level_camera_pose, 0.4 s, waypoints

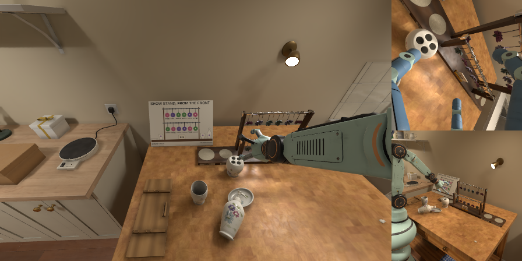R 254 439 444, 7 69 72, 83 -44 34, 120, tips 0 -68 147, 59 34 147, -59 34 147. Base. Camera 684, 0 61 79, 100 0 0
R564610361507569572583456534120t500500500i500500500m500500500 B500500500

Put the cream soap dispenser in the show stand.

R560612354505580560598486511120
